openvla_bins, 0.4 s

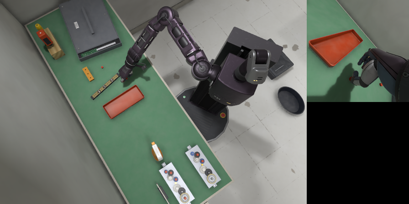R -159 -145 1402, 1 25 97, -73 67 -17, 11, tips 14 23 90, 14 56 92, 6 37 62, -8 34 55, -18 33 50. Base. Camera 2234, 0 -25 -97

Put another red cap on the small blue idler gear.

119 119 149 127 130 140 35 128 128 128 128 128 128 128 128 128 128 128 128 128 128 128 128 128 128
